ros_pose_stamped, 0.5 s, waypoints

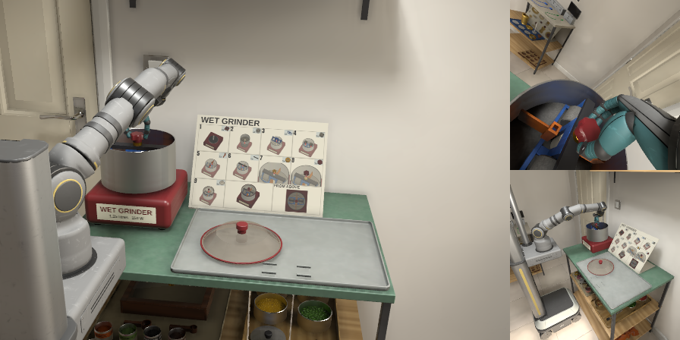R 589 -4 1045, -1 0 -100, 18 98 0, 36, tips 12 13 104, 20 62 105, 5 61 105. Base. Camera -795 -447 1506, 93 6 -37, 8 -100 4
pose: {position: {x: 0.5895, y: -0.0040, z: 1.0449}, orientation: {x: -0.089, y: -0.996, z: 0.000, w: 0.005}}
gripper: {position: 0.0358}
thumb: {thumb_x: 0.0123, thumb_y: 0.0130, thumb_z: 0.1044}
index: {index_x: 0.0200, index_y: 0.0616, index_z: 0.1051}
middle: {middle_x: 0.0053, middle_y: 0.0612, middle_z: 0.1053}
base: {forward: 0.0000, left: 0.0000, turn_left: 0.000}

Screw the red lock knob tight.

pose: {position: {x: 0.5875, y: -0.0042, z: 1.0449}, orientation: {x: -0.602, y: -0.798, z: 0.005, w: 0.008}}
gripper: {position: 0.0168}
thumb: {thumb_x: 0.0167, thumb_y: 0.0523, thumb_z: 0.0910}
index: {index_x: 0.0183, index_y: 0.0441, index_z: 0.1007}
middle: {middle_x: 0.0042, middle_y: 0.0437, middle_z: 0.0984}
base: {forward: 0.0000, left: 0.0003, turn_left: 0.000}
